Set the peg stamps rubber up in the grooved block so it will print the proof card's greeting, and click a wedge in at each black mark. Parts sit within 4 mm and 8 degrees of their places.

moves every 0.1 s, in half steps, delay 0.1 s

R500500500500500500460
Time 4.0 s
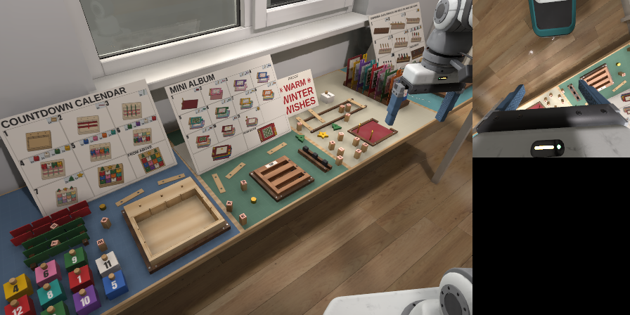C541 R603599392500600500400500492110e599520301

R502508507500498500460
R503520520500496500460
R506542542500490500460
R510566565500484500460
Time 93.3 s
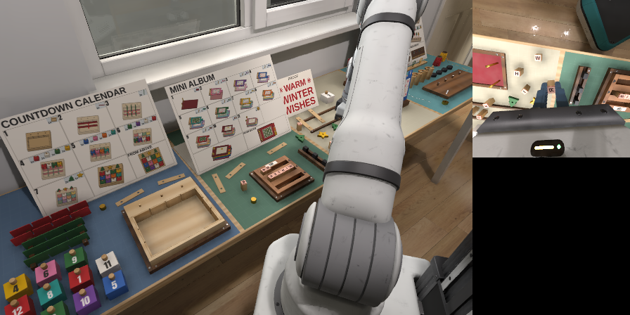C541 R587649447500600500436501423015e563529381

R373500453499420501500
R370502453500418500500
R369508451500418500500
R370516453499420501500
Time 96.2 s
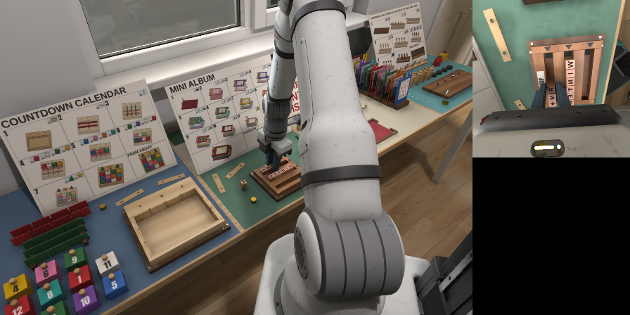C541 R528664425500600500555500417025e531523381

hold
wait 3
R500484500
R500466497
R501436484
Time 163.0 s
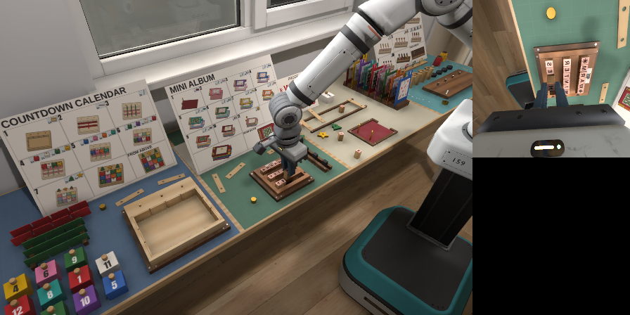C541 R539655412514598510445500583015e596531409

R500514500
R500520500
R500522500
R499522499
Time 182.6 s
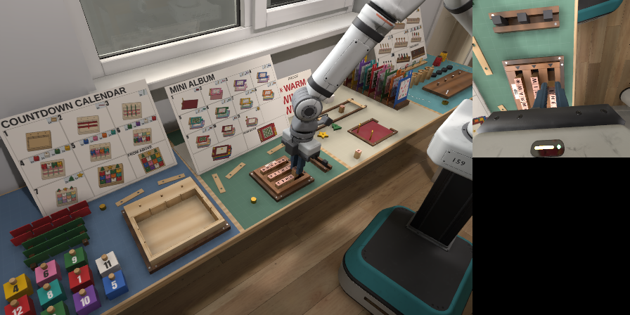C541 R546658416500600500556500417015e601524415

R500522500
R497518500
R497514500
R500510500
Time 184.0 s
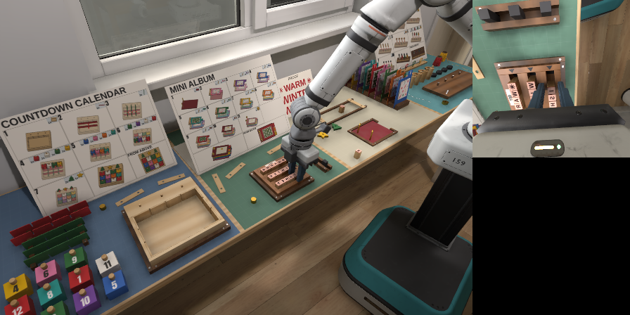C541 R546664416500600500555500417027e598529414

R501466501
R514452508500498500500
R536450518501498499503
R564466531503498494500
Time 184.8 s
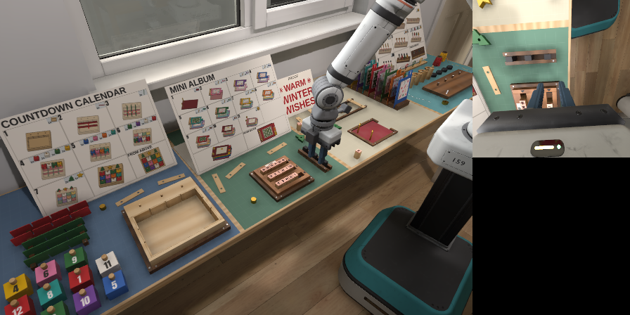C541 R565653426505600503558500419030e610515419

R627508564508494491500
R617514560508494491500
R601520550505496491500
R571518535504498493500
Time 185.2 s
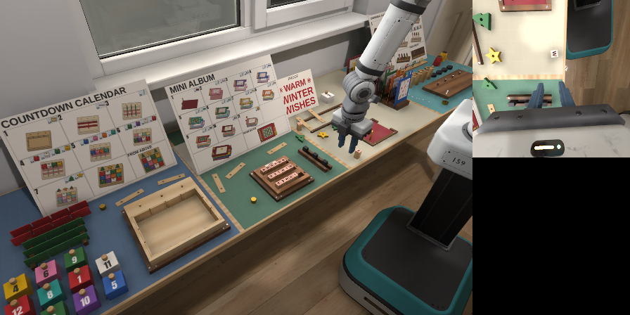C541 R593655439510599508562500421030e617510427

R544512523504498496500
R520504511
R506502503
R500500500
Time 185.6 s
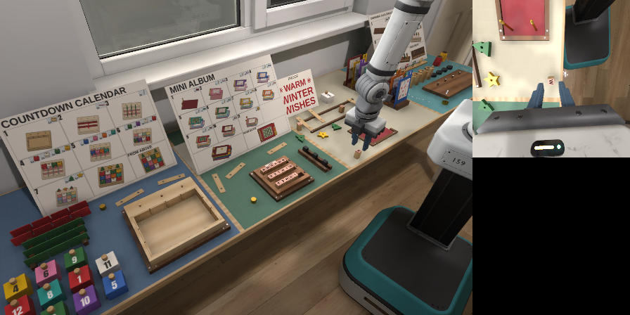C541 R604658444513599511563500422030e618510431

hold
R500500500
R500510500
R500520500
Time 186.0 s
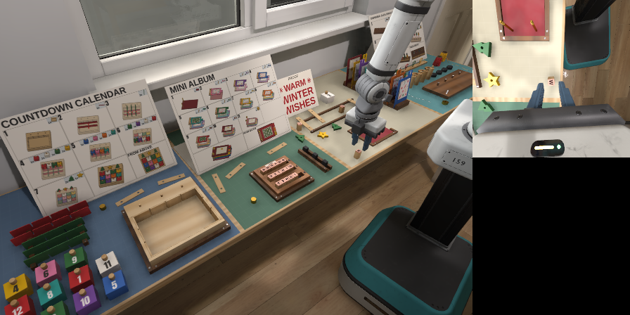C541 R604658444514598511563500422030e618510431

R500526500
R500526500
R500522500
R500516500
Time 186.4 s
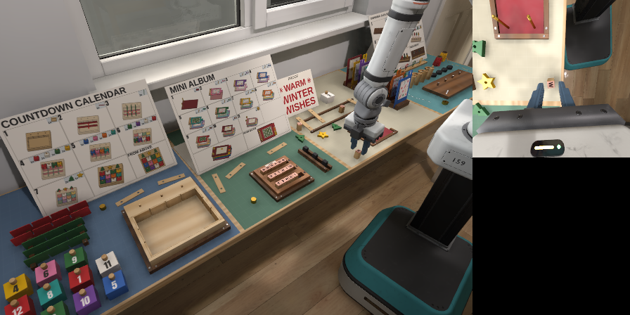C541 R604663444514598511563500422030e614514433

R500510500
R499506501
hold
R500500500
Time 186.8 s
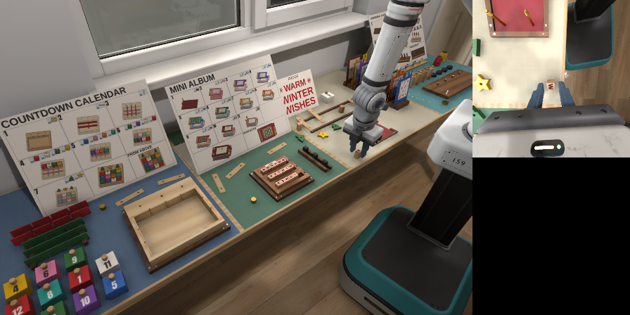C541 R604666444514598511563500422030e611516433

R501500499500500500477
hold
hold
hold
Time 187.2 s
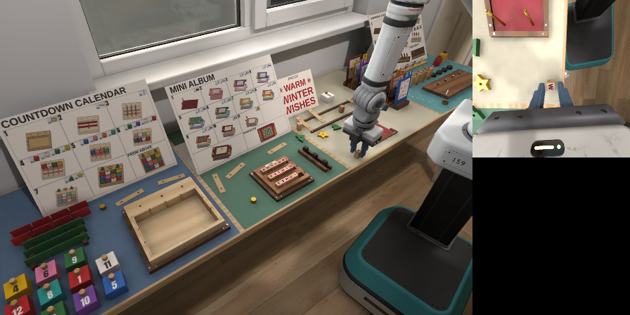C541 R604666444514598511563500422021e611516433

hold
hold
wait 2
R500484500
R500464500
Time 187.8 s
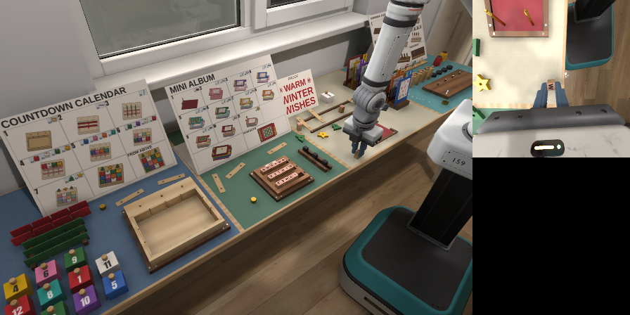C541 R604666444514598511563500422015e611516433

R497438500500504500500
R494422497500512500500
R484432490500530500500
R474456484500550500500
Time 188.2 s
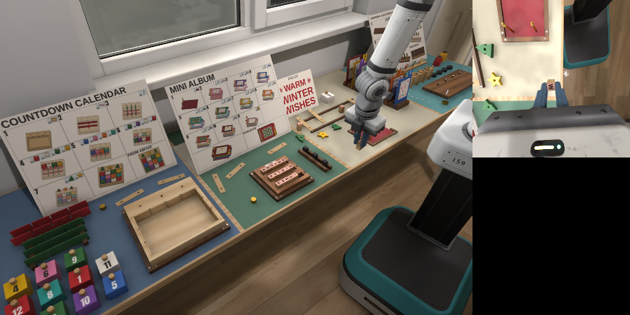C541 R603653444514599511560500420015e622507430

R459480477499570499500
R450494471499586499500
R446500470499596501500
R446500470499598501500
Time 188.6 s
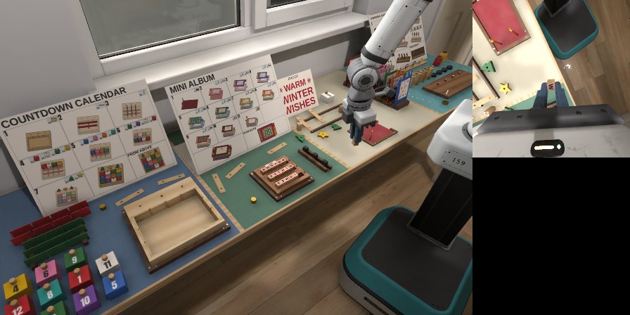C541 R595647439518598503513500401015e623506428

R446500470499598501500
R443500470499598501500
R440500470499598501500
R441500471499598501500
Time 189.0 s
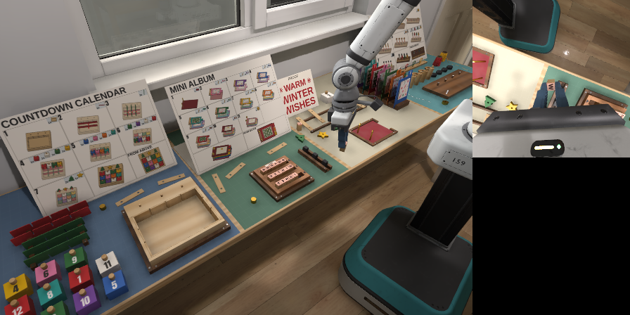C541 R583647433514599490442500418015e619509428

R441504471500598500500
R440508473500598500500
R440512473499598501500
R440514473499598501500
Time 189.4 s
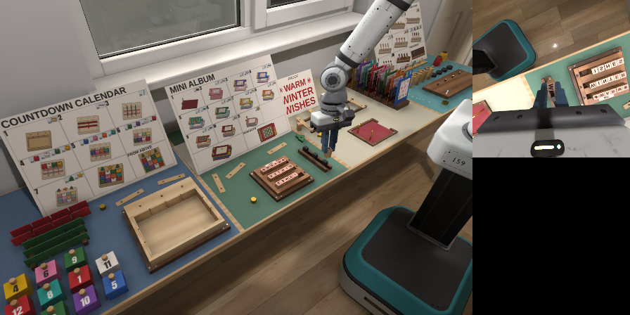C541 R570648427504599484402501479015e615511426

R442516474499598501500
R443518476500596500500
R447516480500588500500
R454514481501576501500
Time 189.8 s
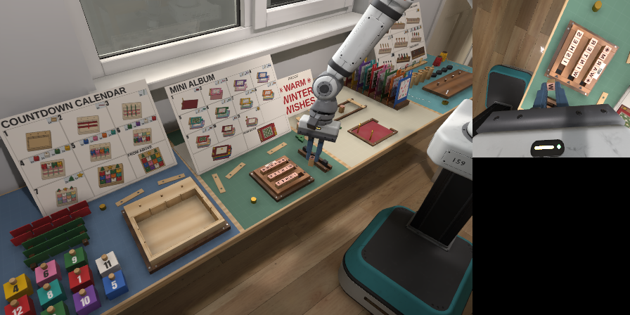C541 R557652421492599485414501551015e610515423

R469510486500556503500
R481506490499534501500
R491502497500516500500
hold
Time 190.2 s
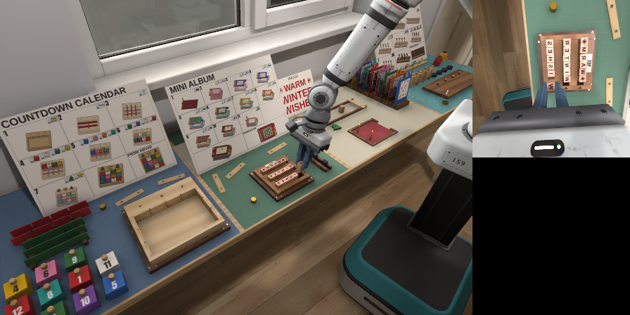C541 R549655418486598490443500582015e607518419

hold
hold
R500508500
R499516499
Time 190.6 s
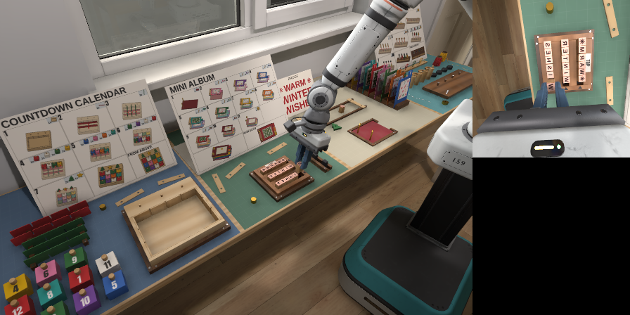C541 R549655418486599491445500583015e607518419

R499520499
R499522499
R499522499
R499522499
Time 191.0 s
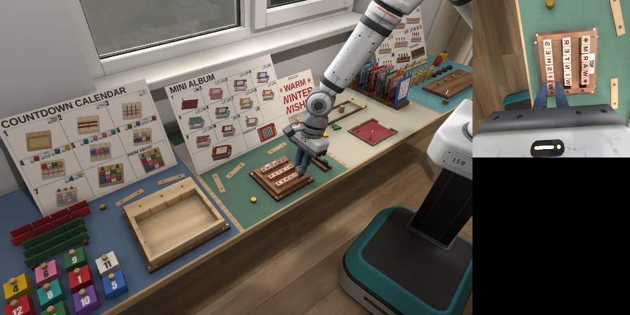C541 R549659418486599491445500583015e604521419

R500518500
R499516501
R499510499
R499506499
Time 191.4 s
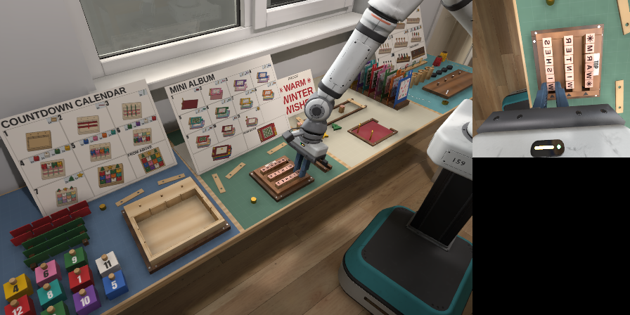C541 R549663417486599491444500583015e602524419

hold
hold
R500500500500500500512
hold
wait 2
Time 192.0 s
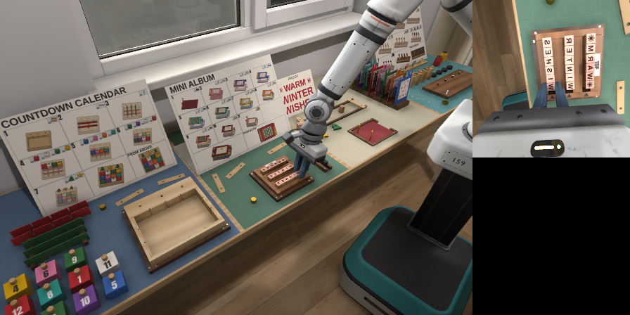C541 R548664417486599491445500583016e601525419

hold
hold
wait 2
R500486500
R501470501
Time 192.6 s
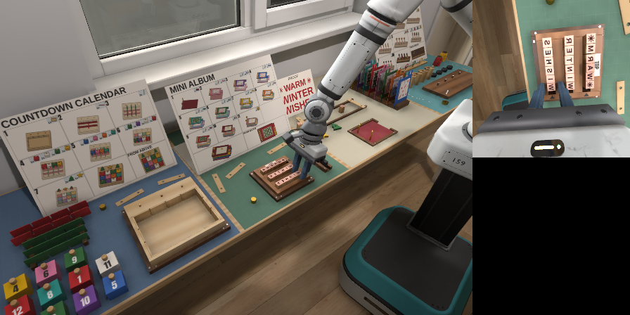C541 R548664417486599491445500583027e601525419

R511454508501500499500
R526448516501500496503
R552464533505500491500
R574486547508500489500
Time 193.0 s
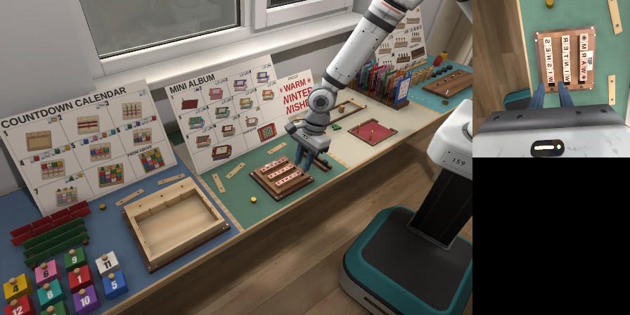C541 R551655419487599491445500583027e607518420

R586506555508500486500
R584518554510500484500
R563524541508500489500
R540522525506500494500
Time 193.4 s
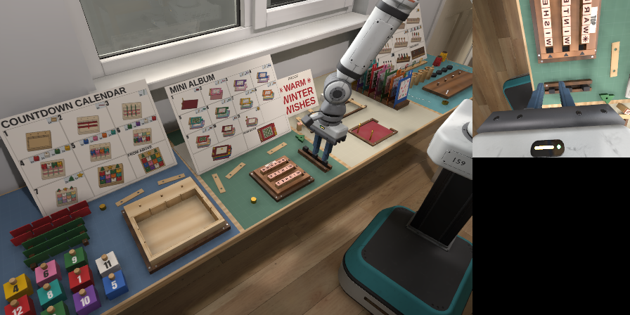C541 R568655430497600497445500583030e612514424

R519514512503500497500
hold
hold
hold
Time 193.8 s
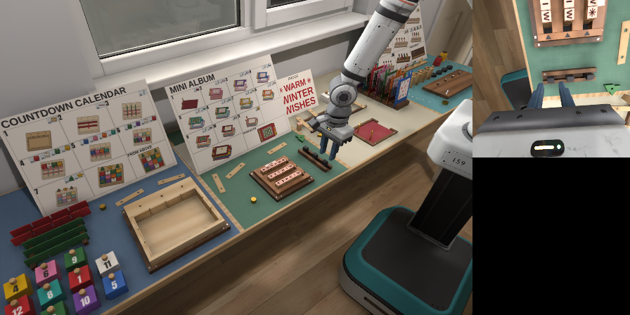C541 R574658433499600500445500583030e611515426

R503510500
R503518500
R501522501
R500522500
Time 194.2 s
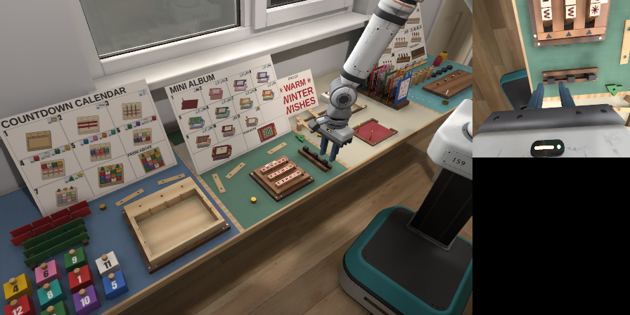C541 R574660433500600500445500583030e610516426

R500520500
R500516500
R500508500
R500504500
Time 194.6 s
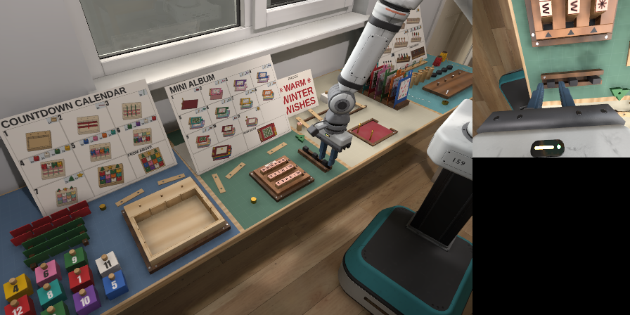C541 R574665433500600500445500583030e607519427

hold
R500500500501500499477
R500500500
hold
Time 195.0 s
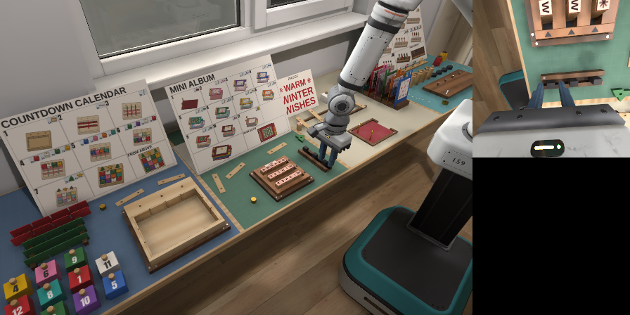C541 R574665433500600500445500583030e607520427

hold
hold
hold
hold
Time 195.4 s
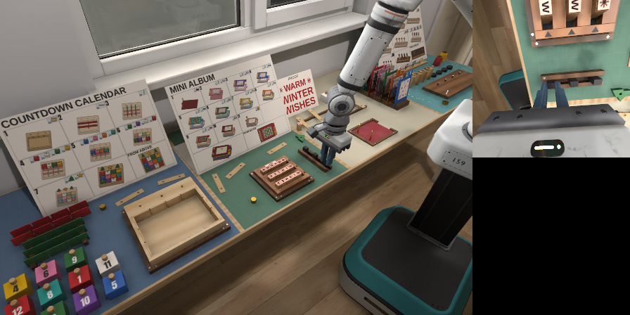C541 R574665433500600501445500583015e606520427

hold
R500484500
R500466500
R497442497
R487426490
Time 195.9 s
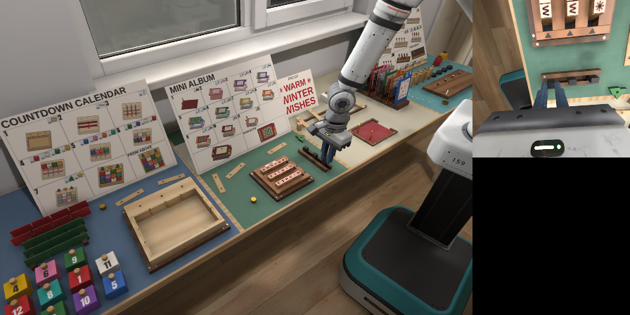C541 R574662433500600501445500583014e609517426

R464436477
R441462463499500499500
R423498453
R418522449
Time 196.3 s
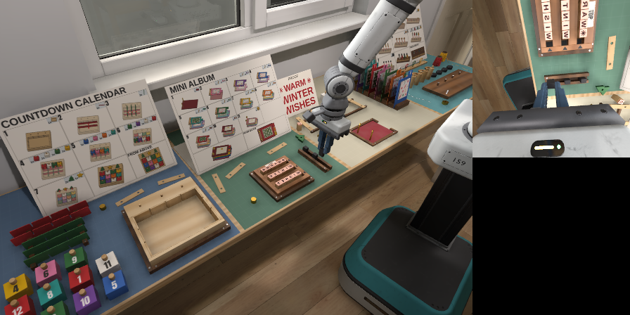C541 R567649429500600500445500583014e614511422

R436530460
R460528475
R483516489
hold
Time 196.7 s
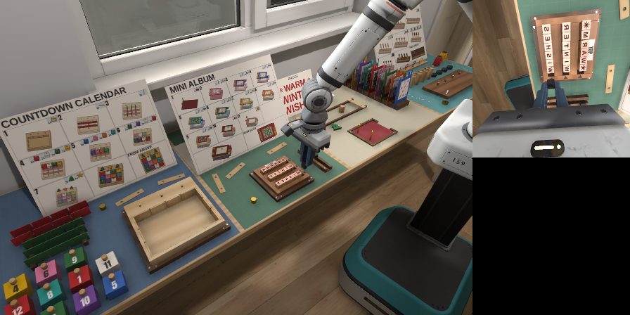C541 R553654420501600500445500583014e605520417

R500500500
hold
hold
R500506500
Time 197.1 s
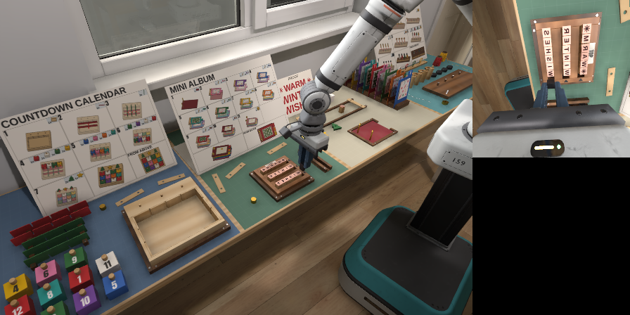C541 R552655420501600500445500583014e605520417

R501514501
R501520501500500503500
R501522501
R500522500500500500500
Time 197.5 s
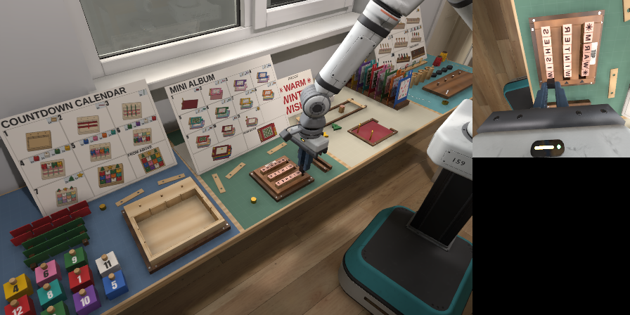C541 R552658420499600500445500583014e604522417

R500522500
R500518500
R500516500
R500514500
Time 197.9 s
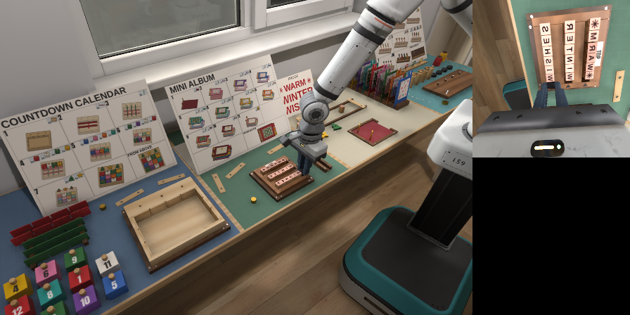C541 R552663420500600500445500583014e601525417

R500514500
R500516500
R500518500
R500518500
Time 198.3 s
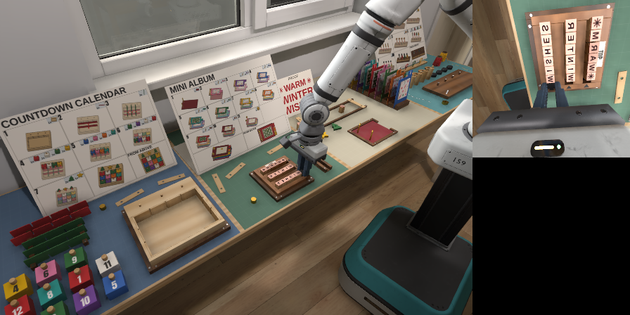C541 R552664420500600500445500583014e600526417

hold
hold
R500510500
R500502500
R500496500
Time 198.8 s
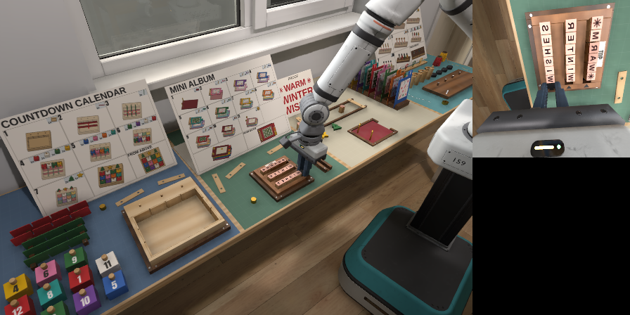C541 R552664420500600500445500583014e600526417

R500492500
hold
hold
hold
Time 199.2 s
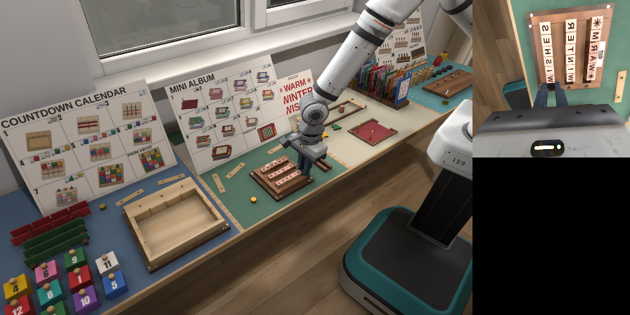C541 R552663420501600500445500583014e601525417

R500500500
R500504500500500503513
hold
R500500500
R501500501500500500500
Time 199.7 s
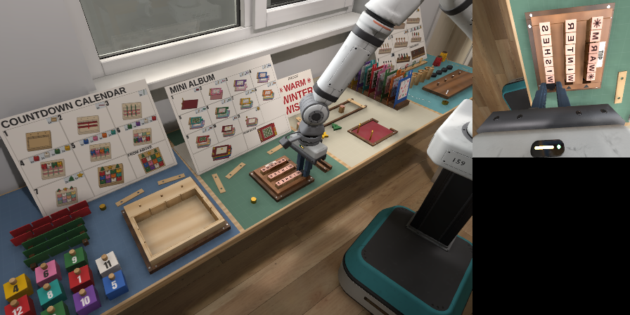C541 R552664420500600500445500583023e600526417

hold
hold
hold
R500486500
R501472501
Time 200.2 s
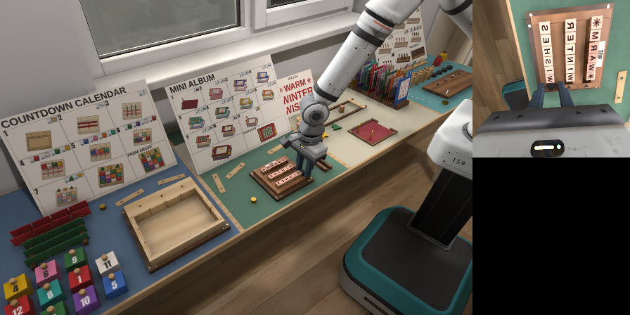C541 R552664420500600500445500583027e600526417

R507456510
R515450522
R531462546
R544484567
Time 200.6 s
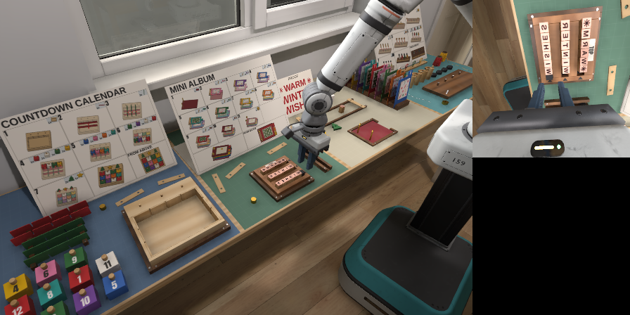C541 R554656422500600500445500583027e606519418

R550506578
R551518577
R539522557
R525520535
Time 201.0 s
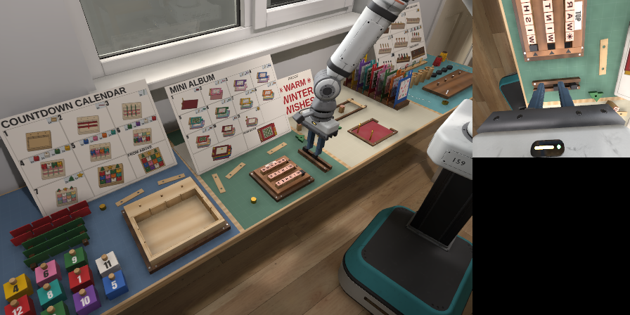C541 R564655438500600500445500583027e610516428

R510514515
hold
hold
hold
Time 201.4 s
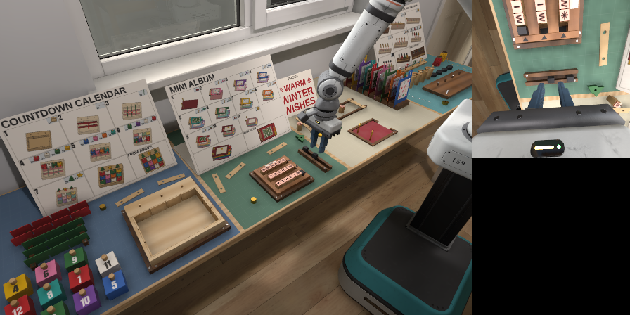C541 R567658443500600500445500583027e610517431

R501508501
R501518501
R501522501
R500522500
